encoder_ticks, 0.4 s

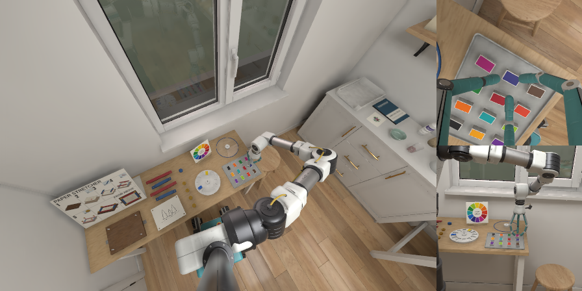R joints 62 72 -97 92 -101 57 14, 406 -418 811, 0 0 -100, -99 -16 0, 34, tips 0 -23 200, 20 12 200, -21 12 199. Torso joints 489. Base. Camera 36 -33 1995, 44 -15 -89, -33 -94 0
2753,2872,943,3090,895,2693,2208,34,0,-23,200,20,12,200,-21,12,199,489,0,0,2048

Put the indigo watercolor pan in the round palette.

2713,2835,936,3036,892,2644,2193,35,0,-23,200,20,11,200,-21,11,200,489,0,0,2048
